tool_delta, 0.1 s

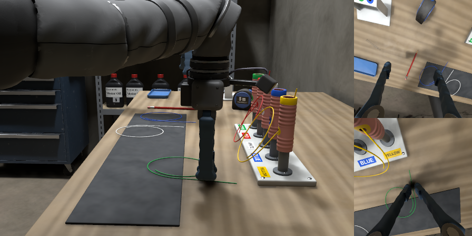R 51 245 559, 0 100 0, -14 0 -99, 11. L 30 135 1101, 0 100 0, 7 0 -100, 124. Camera 270, 0 26 97, 100 0 0

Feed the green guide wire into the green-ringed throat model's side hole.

R502501500500501501500
